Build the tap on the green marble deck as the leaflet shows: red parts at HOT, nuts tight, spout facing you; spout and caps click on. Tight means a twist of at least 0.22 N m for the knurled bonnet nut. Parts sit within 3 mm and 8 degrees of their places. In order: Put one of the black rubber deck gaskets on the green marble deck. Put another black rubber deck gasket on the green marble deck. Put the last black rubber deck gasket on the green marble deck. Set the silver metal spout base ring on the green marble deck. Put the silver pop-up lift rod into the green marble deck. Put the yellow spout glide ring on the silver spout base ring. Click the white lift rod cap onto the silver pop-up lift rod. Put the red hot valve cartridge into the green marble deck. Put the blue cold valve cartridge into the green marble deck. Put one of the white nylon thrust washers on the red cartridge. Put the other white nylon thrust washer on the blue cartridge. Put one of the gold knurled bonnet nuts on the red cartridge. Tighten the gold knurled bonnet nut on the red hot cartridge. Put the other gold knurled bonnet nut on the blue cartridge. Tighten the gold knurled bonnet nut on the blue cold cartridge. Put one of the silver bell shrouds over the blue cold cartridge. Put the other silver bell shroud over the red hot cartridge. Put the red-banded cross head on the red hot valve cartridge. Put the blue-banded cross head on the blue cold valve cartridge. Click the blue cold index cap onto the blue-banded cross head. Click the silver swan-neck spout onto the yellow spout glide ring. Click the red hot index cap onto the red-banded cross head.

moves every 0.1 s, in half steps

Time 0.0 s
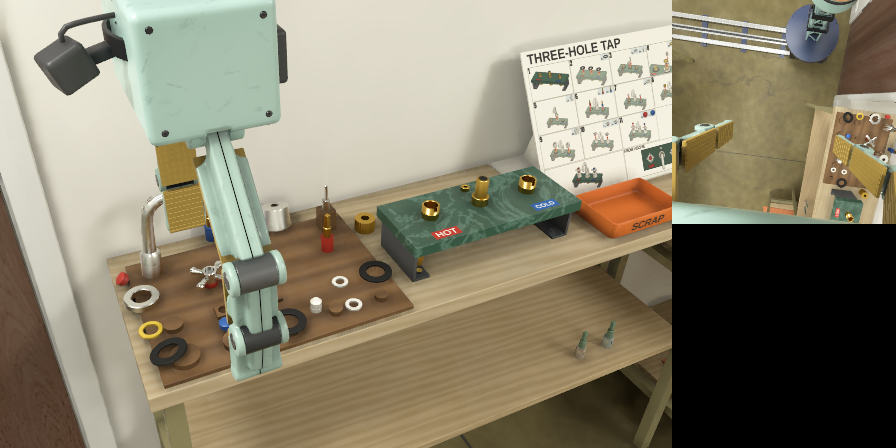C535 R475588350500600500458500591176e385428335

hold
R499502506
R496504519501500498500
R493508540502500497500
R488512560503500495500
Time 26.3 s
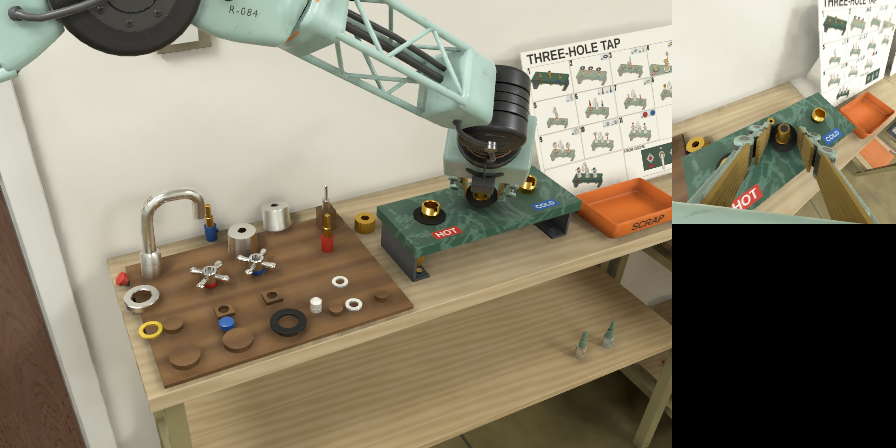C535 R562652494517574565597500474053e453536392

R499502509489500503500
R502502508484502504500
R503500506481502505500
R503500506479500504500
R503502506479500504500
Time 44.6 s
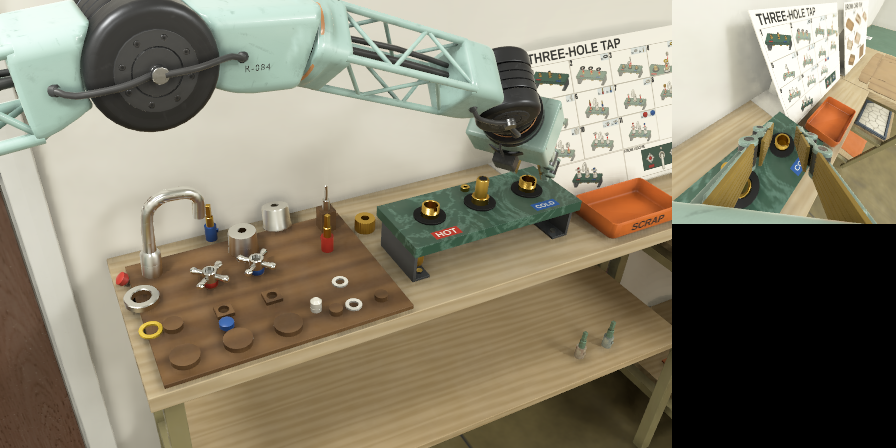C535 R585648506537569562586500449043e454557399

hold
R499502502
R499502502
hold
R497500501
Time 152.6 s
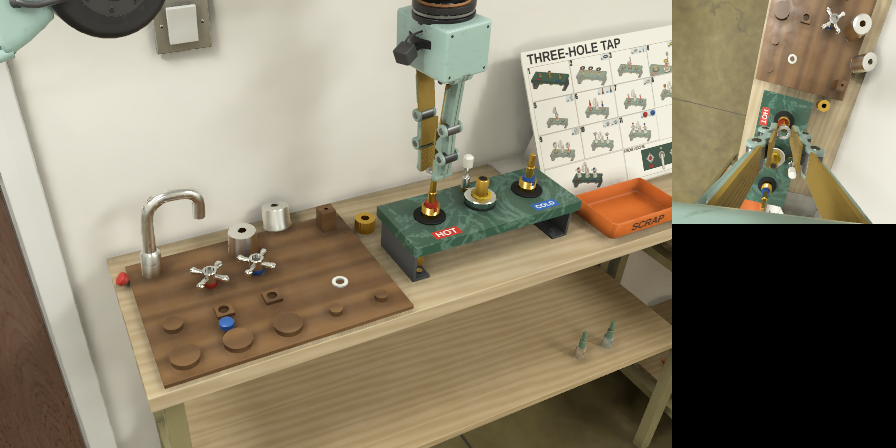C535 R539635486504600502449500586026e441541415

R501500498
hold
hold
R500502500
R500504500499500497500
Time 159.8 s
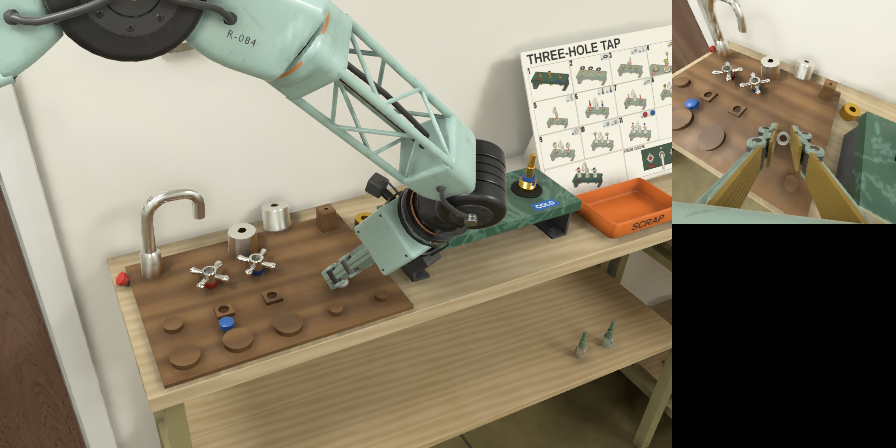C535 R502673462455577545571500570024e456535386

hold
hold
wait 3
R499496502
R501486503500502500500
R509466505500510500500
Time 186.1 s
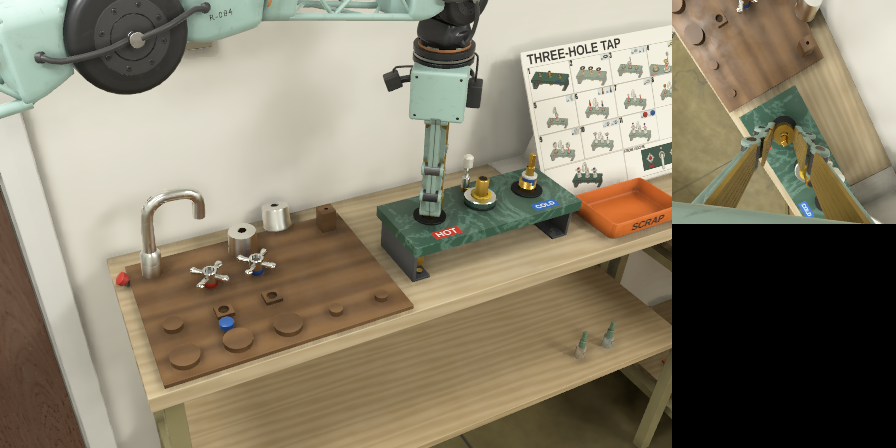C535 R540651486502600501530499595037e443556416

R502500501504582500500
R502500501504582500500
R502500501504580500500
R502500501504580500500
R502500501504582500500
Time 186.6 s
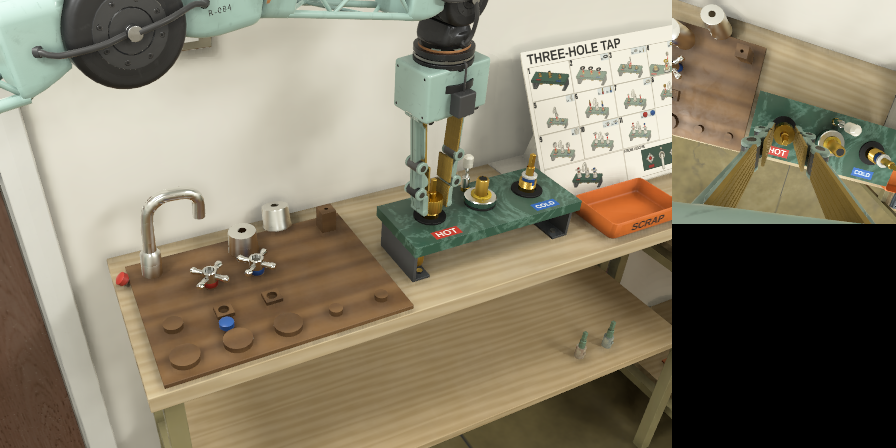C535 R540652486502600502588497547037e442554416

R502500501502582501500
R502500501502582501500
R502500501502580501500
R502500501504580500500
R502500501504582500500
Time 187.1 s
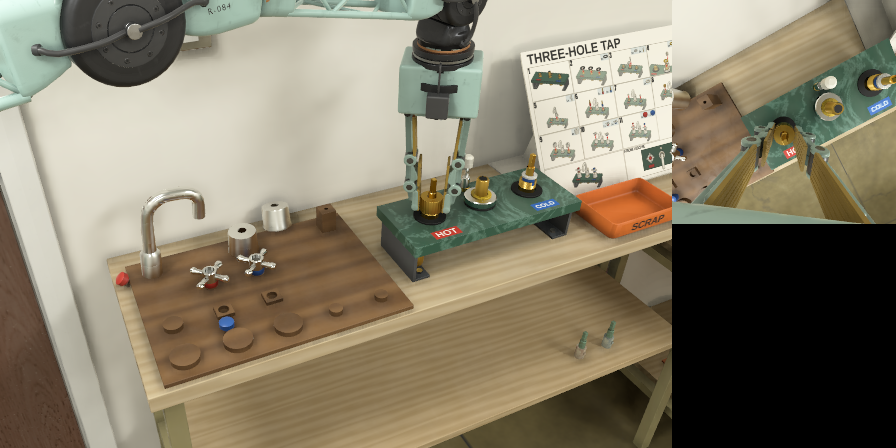C535 R540652486502600501598498480037e442554416

R502500501503580502500
R502500501502556501500
R502500501500524500500
hold
R502500501500500500500
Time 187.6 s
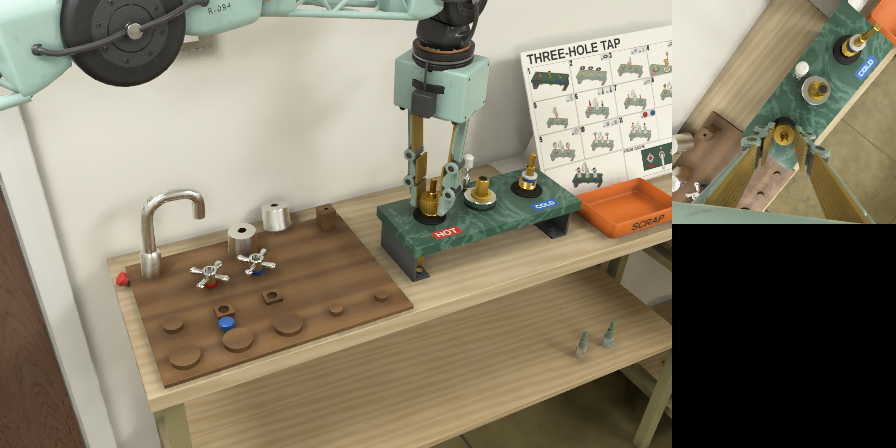C535 R540652486502600501582499442037e442554416

hold
hold
R502500501500500500510
hold
hold
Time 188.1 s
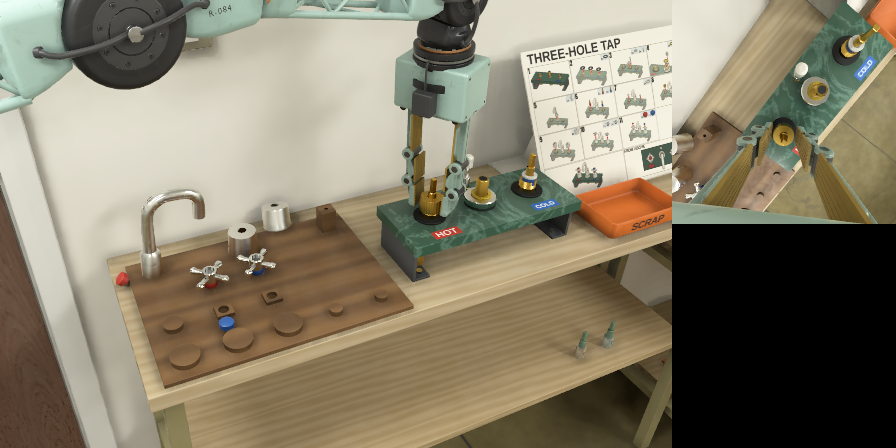C535 R540652486502600501582499442047e442554416

R500500500
R500500500500498500500
R500500500500474500500
R500500500498442499500
R500500500498424499500
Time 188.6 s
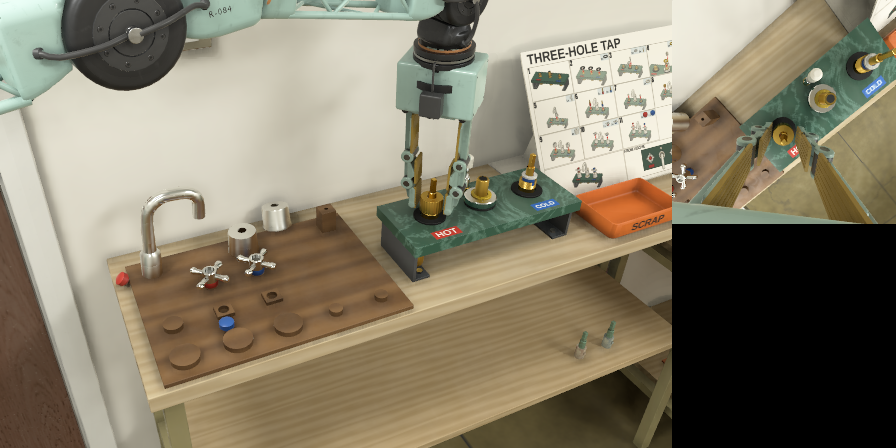C535 R540652486502600501595498467047e443555416

R500500500498418499500
R500500500498418499500
R500502500498420499500
R500502500498420499500
R500498500499418497500
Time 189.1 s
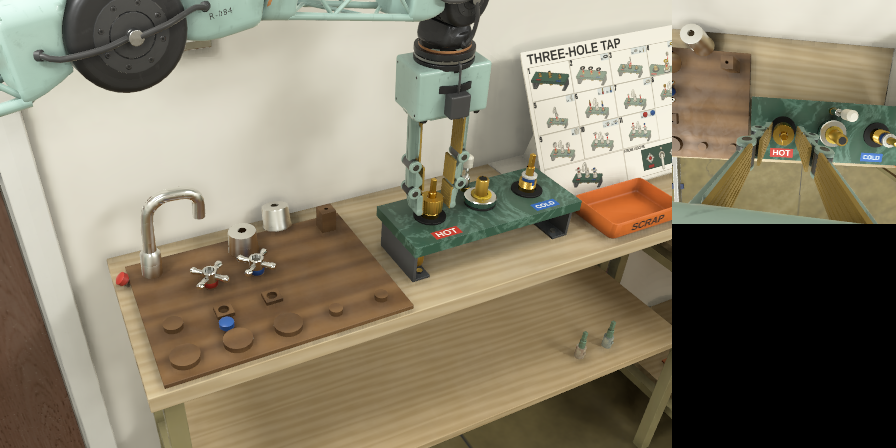C535 R540652486502600502590497543047e443555416

R500500500499418497500
R498498499497420498500
R500498500497420498500
R500500500498418499500
R500498500498418499500
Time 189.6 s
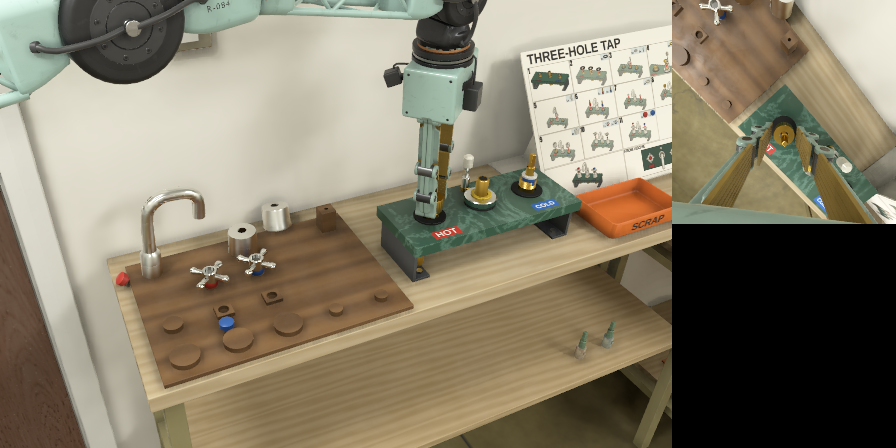C535 R540651486503600502535497594047e442553416

R502502501498420499500
R499500502498420499500
R500500500498418499500
R500500500497418498500
R500500500497420498500
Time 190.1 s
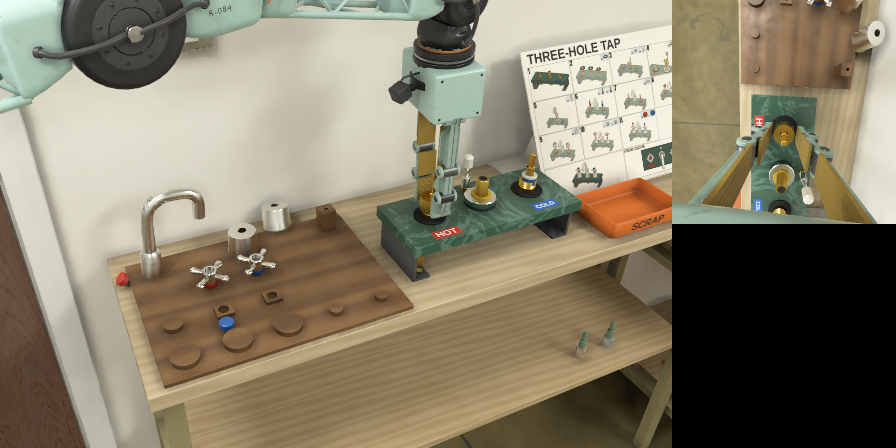C535 R540651486503600502459500591047e442554416

R500500500498420499500
R501502498498418499500
R499502497498418499500
R498500499498420499500
R500498500498420499500
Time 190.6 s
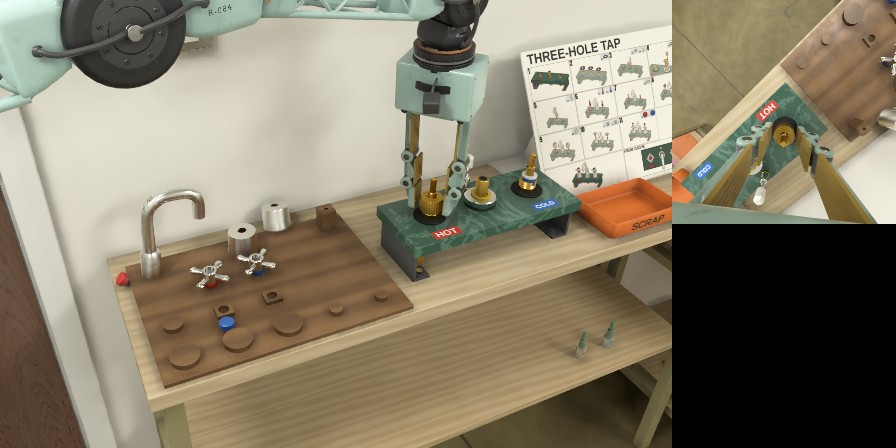C535 R540652486502600502410501544047e443554416

R502500501499418497500
R500500500499418497500
R500498500497420498500
R501498503497420498500
R499502502498420499500
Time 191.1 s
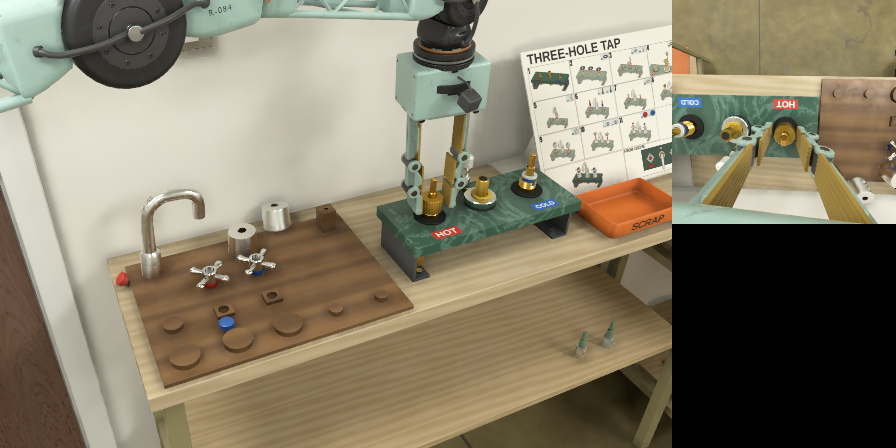C535 R540651486502600502407503462047e442554416

R498500499498418499500
R501502498498418499500
R500500500498420499500
R500500500498420499500
R500500500499418497500
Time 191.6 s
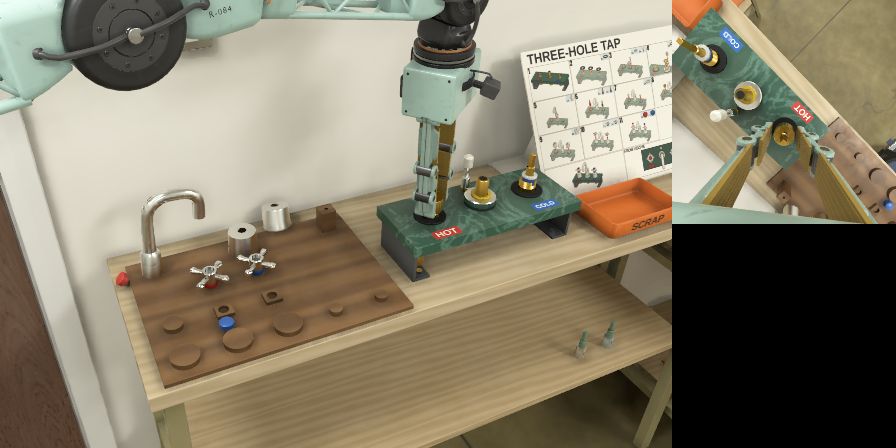C535 R540652486502600502460503408047e443555416

R500502500498418496500
R500496500497420498500
R501500503498420499500
R500502500498432499500
R501498498500464500500
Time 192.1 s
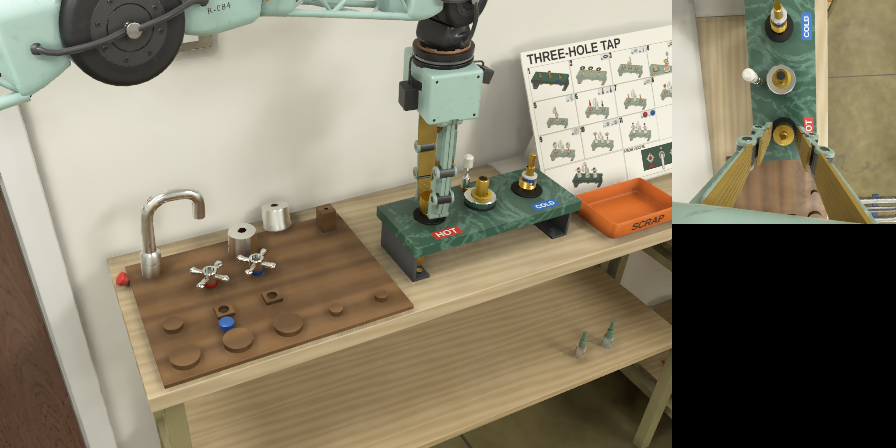C535 R540651486503600502528501404047e442553416

R502500501500490500500
hold
R497498501500500500479
hold
hold
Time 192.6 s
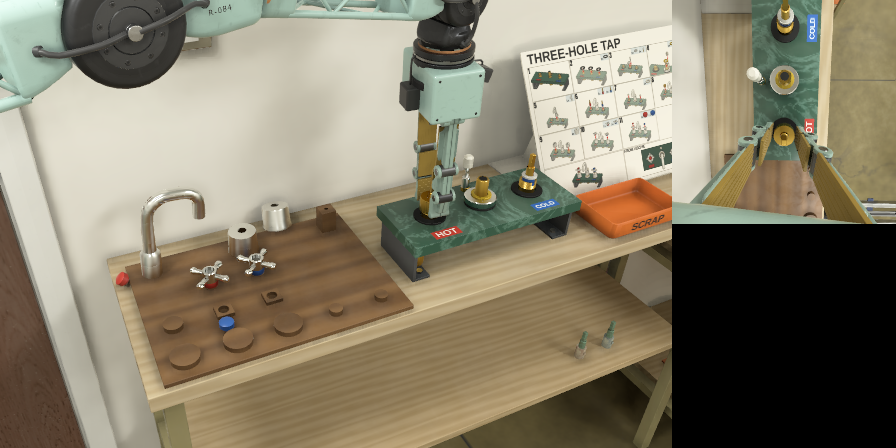C535 R540652486502600502530501404044e442554416

hold
hold
hold
R500500500500514500500
R500500500502546501500
R500500500502572501500
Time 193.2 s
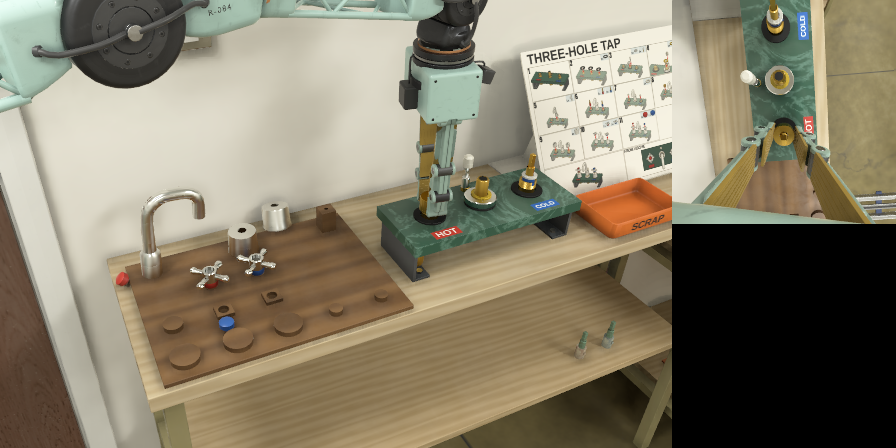C535 R540652486502600501514501401038e442554416

R500500500503580502500
R500500500503580502500
R500500500504582500500
R500500500504582500500
R502500501504582500500
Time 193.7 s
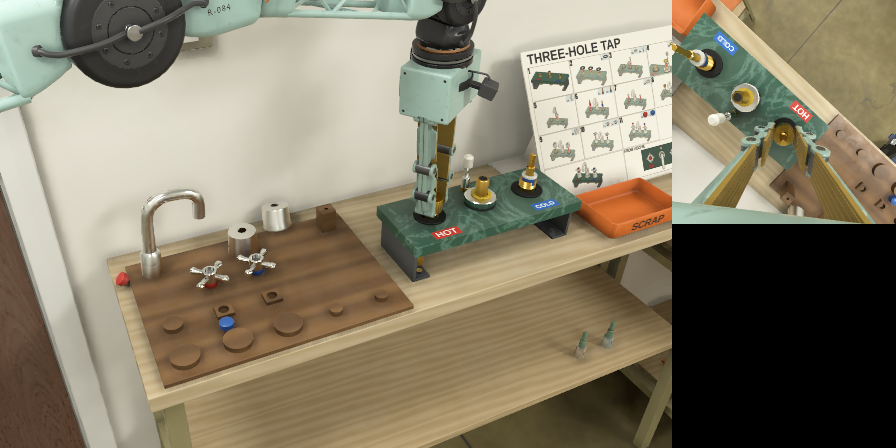C535 R540652486503600501448502415038e442554416

R502500501503582502500
R502500501504580500500
R502500501504580500500
R502500501503582499500
R501500503502582501500
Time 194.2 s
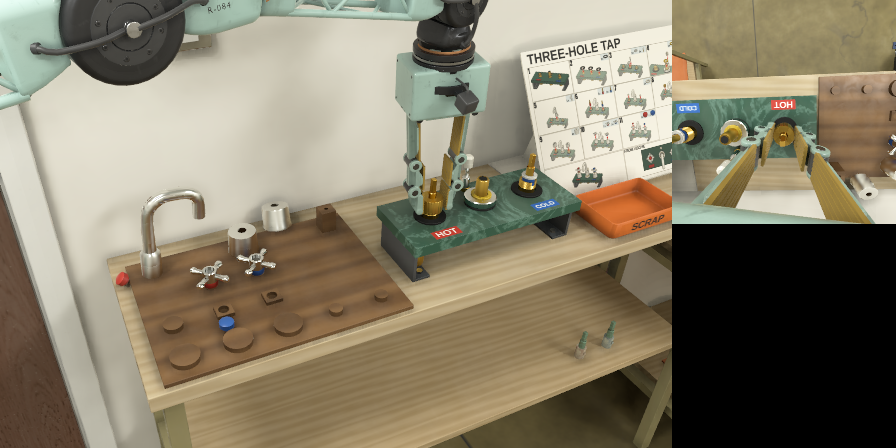C535 R540652486502600502402503483038e442553416

R501500503502580501500
R502500501503580502500
R502500501503582502500
R502500501503582502500
R502500501502582501500
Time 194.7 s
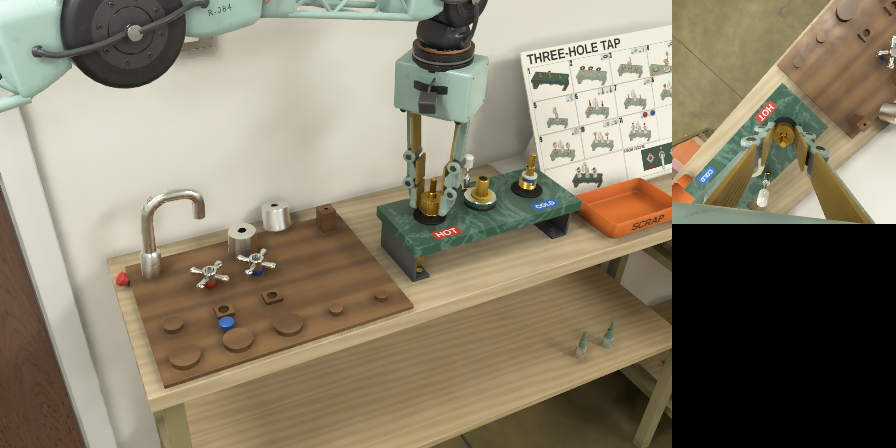C535 R540652486502600501417501556038e442554416

R502500501503580499500
R502500501504580500500
R502500501503582502500
R503500502503582502500
R502500501503582502500
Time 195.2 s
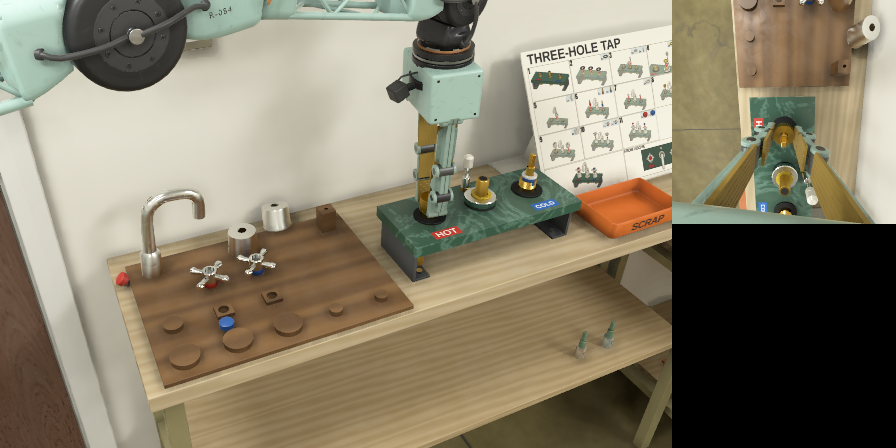C535 R540652486502600501480500598038e442555417

R502500501504580500500
R503500499504580500500
R503500499504582500500
R502500501504582500500
R502500501504582500500
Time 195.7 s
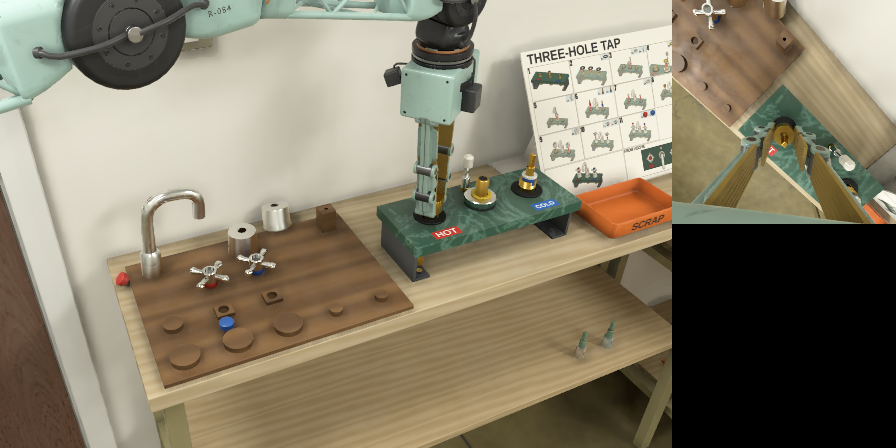C535 R540652486502600501554498584038e442555417

R502500501504582500500
R503500499504580500500
R503498499504580500500
R503498499502582501500
R502498501502582501500
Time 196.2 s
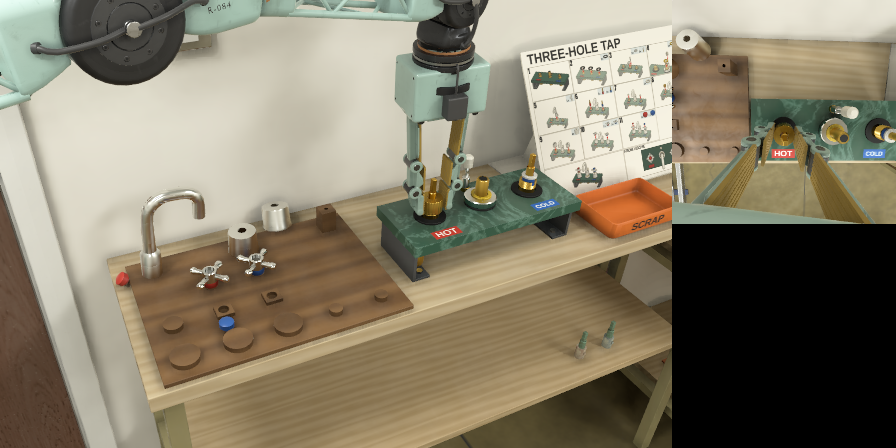C535 R540652486502600502595497530038e443554416

R502500501502582501500
R502500501502580501500
R502500501502580501500
R502500501502578501500
R503500499503552499500
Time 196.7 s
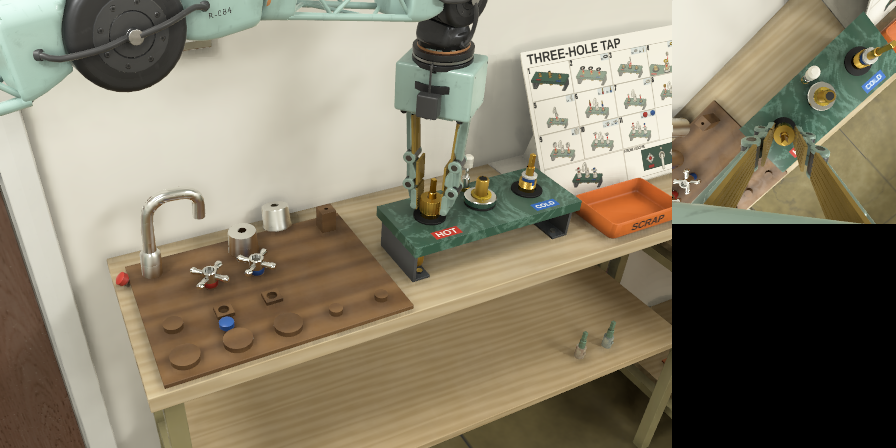C535 R540652486502600501586499449037e442555416

hold
hold
hold
R502498501500500500510
hold
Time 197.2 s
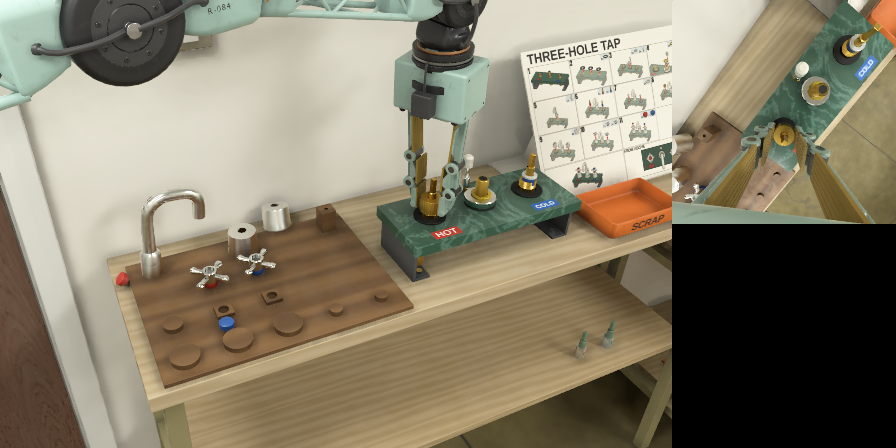C535 R540652486503600502581499442039e442554416

hold
hold
R500502500500484500500
R500500500498450499500
R500500500498426499500
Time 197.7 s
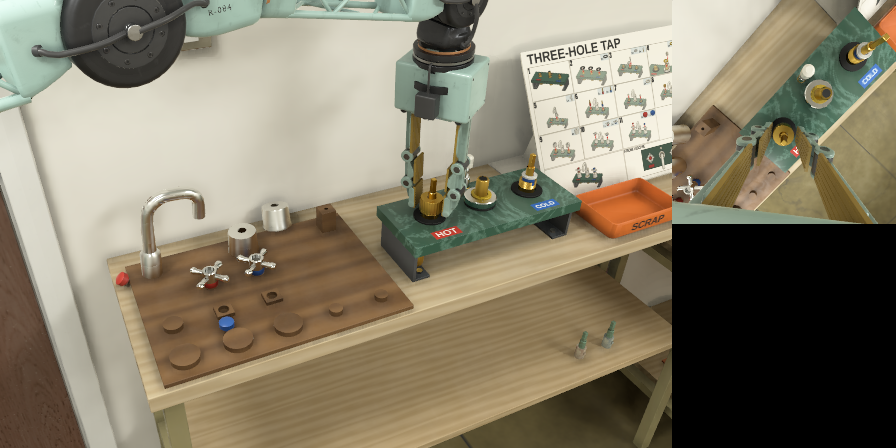C535 R540652486503600502590498456047e442554416

R500500500498418499500
R500500500498418499500
R500500500498418499500
R498500499498418499500
R498502499497418498500
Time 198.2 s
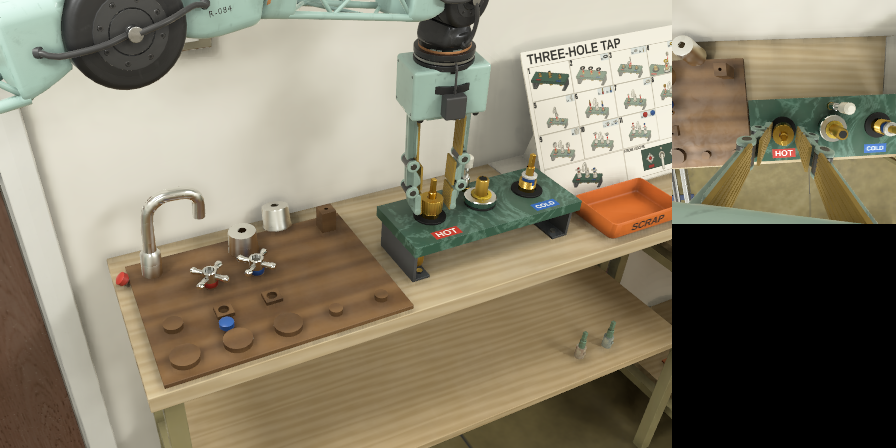C535 R540652486502600502597497525047e443554416

R500500500497418498500
R501500503498418499500
R500500500498418499500
R499500497498418499500
R500500500498418499500
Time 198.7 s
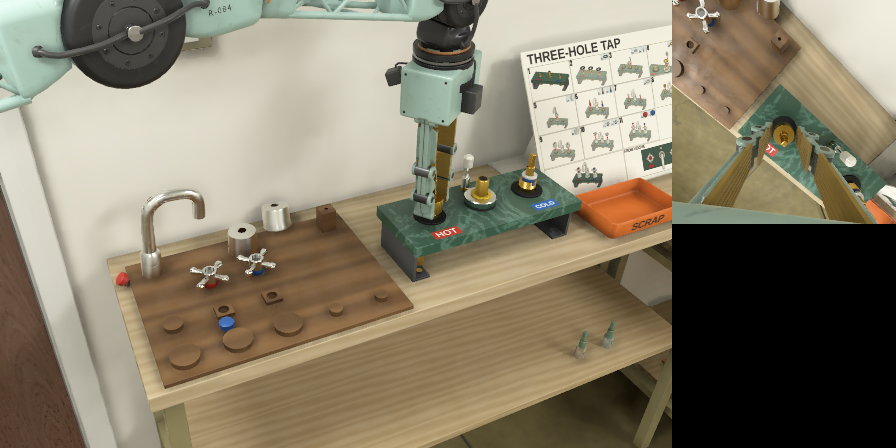C535 R540652486502600502545497589047e442554416

R500500500498418499500
R500500500498418499500
R500498500498418499500
R500502500497418498500
R498502499497418498500
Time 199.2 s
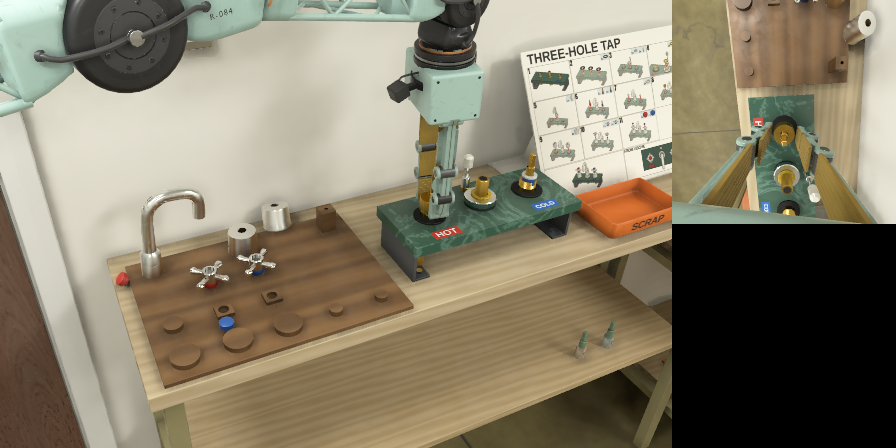C535 R540652486502600502476499597047e443555416

R500498500499418497500
R500500500498418499500
R500500500498418499500
R501500503498418499500
R500498500498418499500
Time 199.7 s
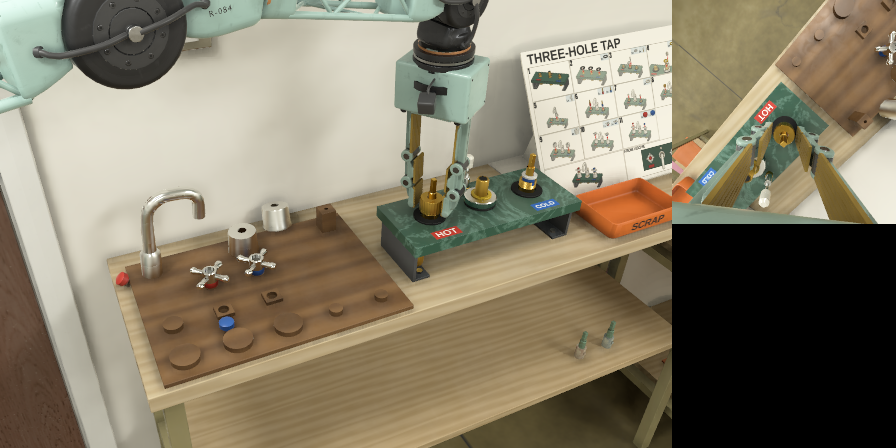C535 R540652486502600502411501545047e443555416

R500500500498418499500
R500502500497418498500
R500500500498418496500
R500500500498418499500
R501498498498418499500
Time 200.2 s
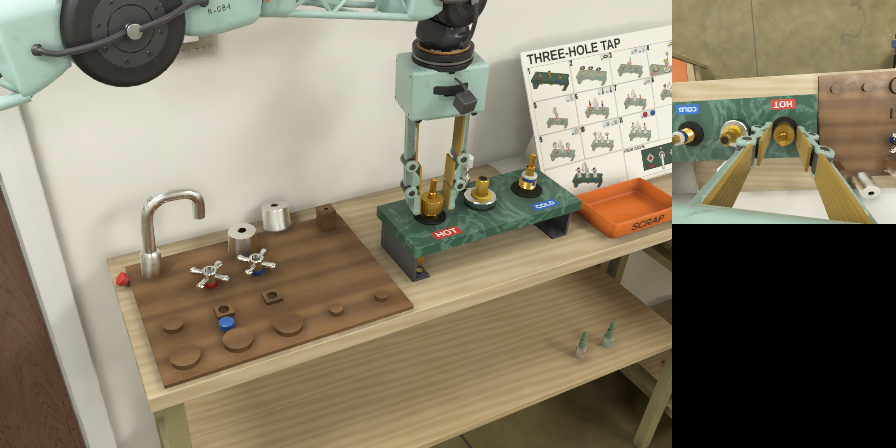C535 R540652486502600502405503469048e442555416

R502502501498418499500
R498500499498418499500
R500500500498418499500
R500500500498418499500
R500500500499418497500
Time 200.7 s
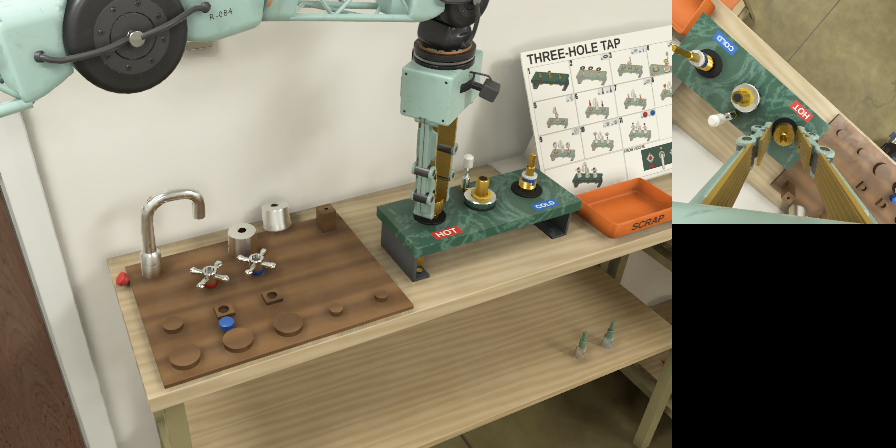C535 R540652486502600502447502415047e443555416

R500500500499420497500
R500498500497418498500
R502500501498434499500
R500502500500466500500
hold
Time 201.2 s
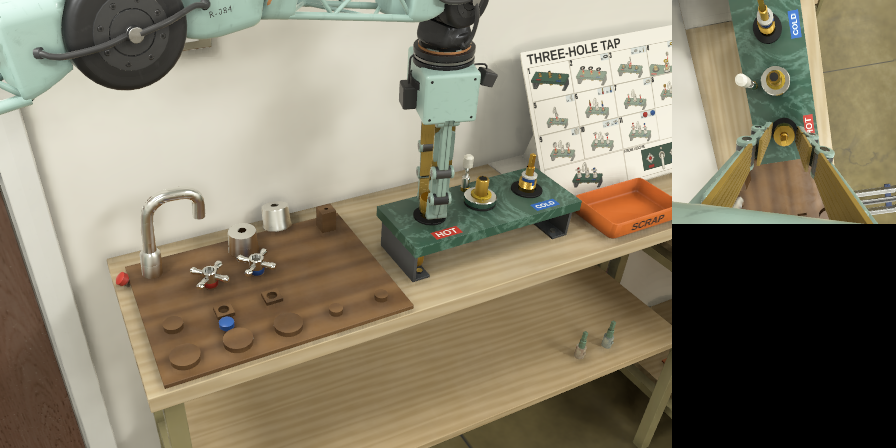C535 R540652486502600502514502401047e443554416

hold
R500500500500502500478
hold
hold
hold
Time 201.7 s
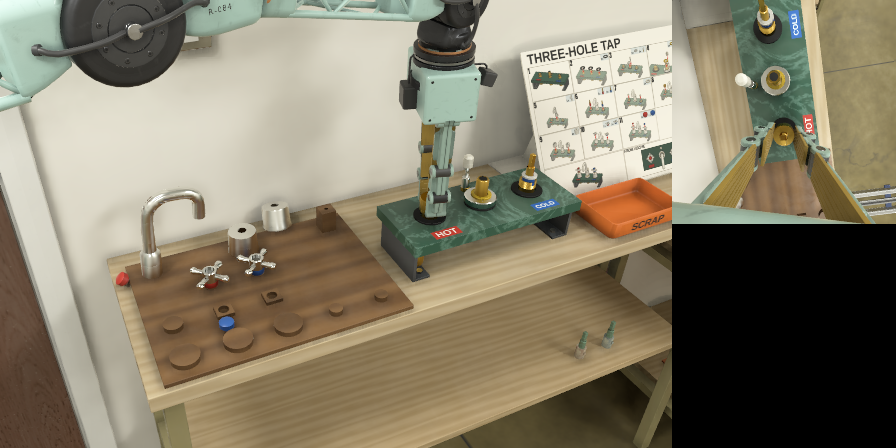C535 R540652486502600502514502401038e443554416

R500500500500516500500
R500500500500548500500
R500500500502572501500
R500500500502580501500
R500500500503580502500
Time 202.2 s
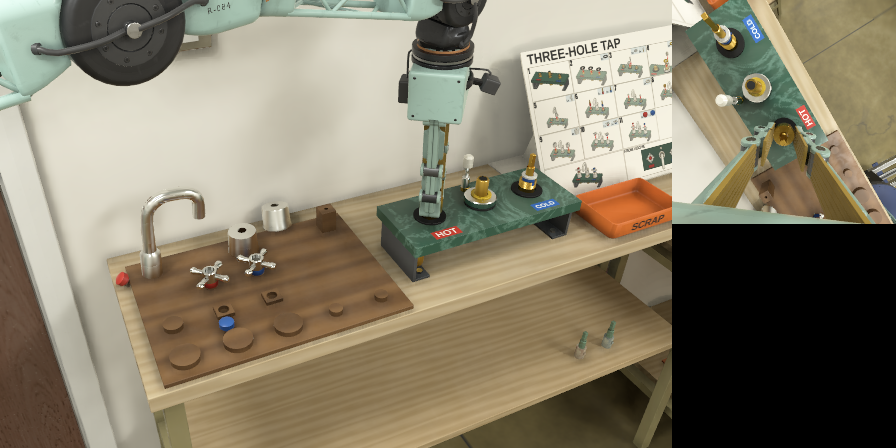C535 R540652486503600501468502405038e442554416

R502500501503580502500
R502500501504582500500
R502500501504582500500
R502500501504580500500
R502500501504580500500
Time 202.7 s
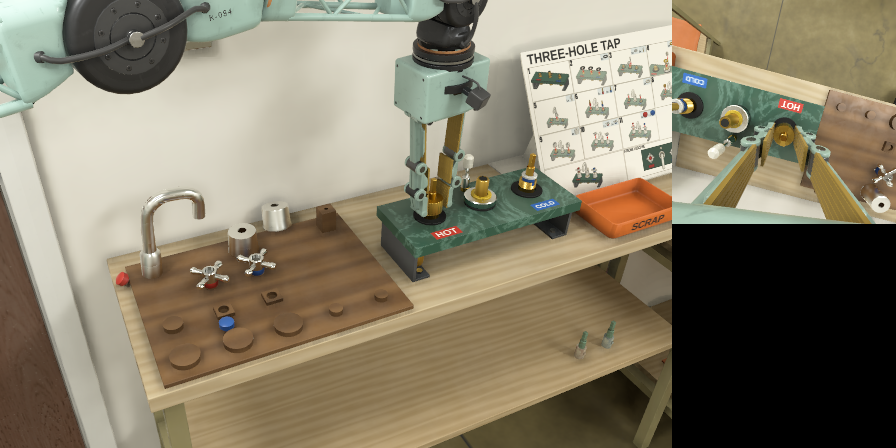C535 R540652486502600501415502448038e442555416

R502500501504580500500
R502500501503580499500
R501500503503582499500
R501500503502582501500
R502500501503580502500
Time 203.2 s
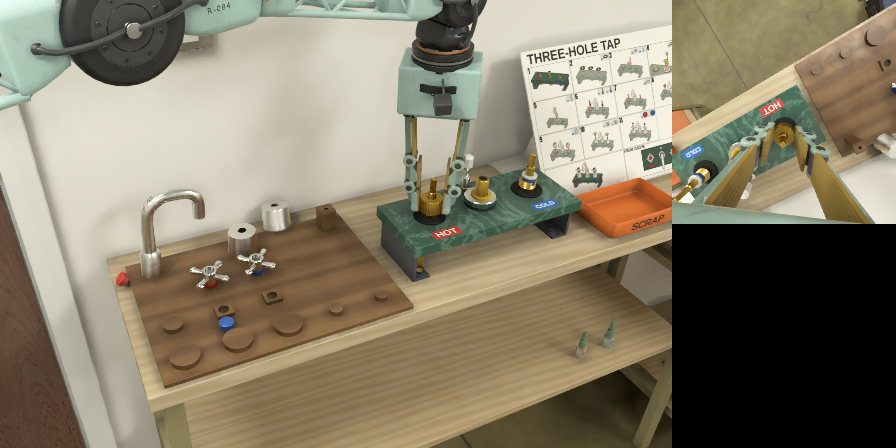C535 R540652486502600501404502529038e442554416

R503500502504580500500
R503500502504580500500
R503500502502580501500
R503500502502582501500
R502500501504582500500
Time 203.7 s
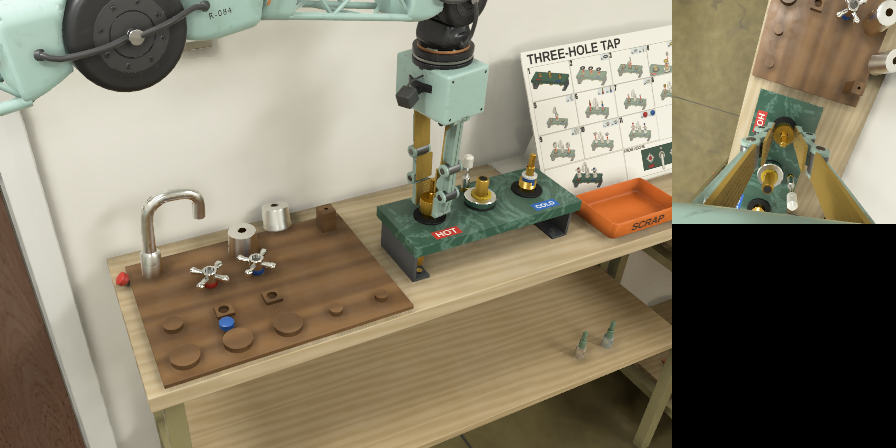C535 R540652486502600501451501587038e442555417

R502500501504580500500
R502500501503580502500
R502500501503582502500
R502500501504582500500
R502500501504580500500
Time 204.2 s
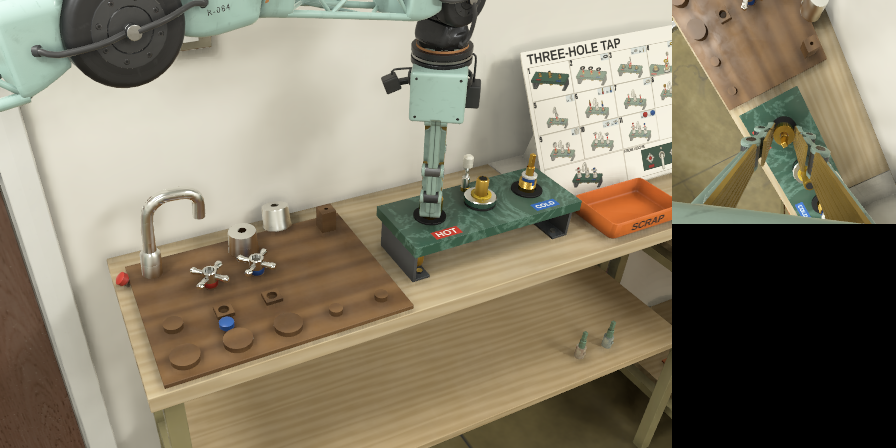C535 R540652486503600501526499597038e442554417

R502500501503580502500
R503500499505582503500
R503500499506582501500
R502500501504580500500
R502500501503580499500
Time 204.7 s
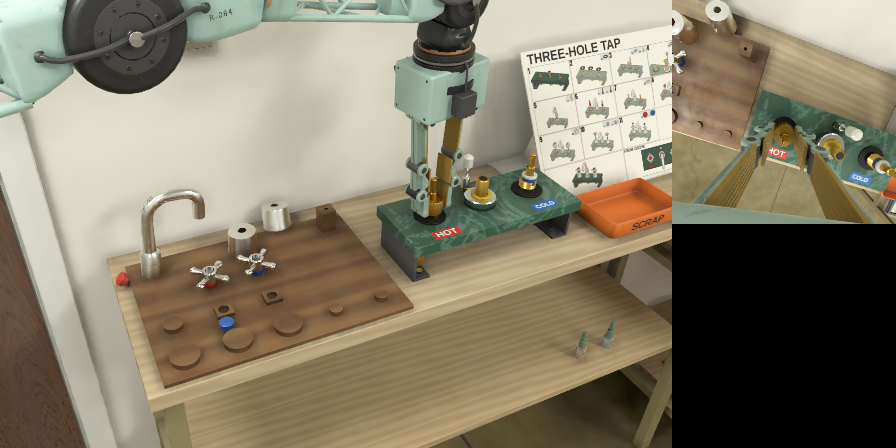C535 R540652486502600502585497552037e443555416

R502498501502582501500
R502502501503584499500
R503502499503578499500
R502502501503548499500
hold
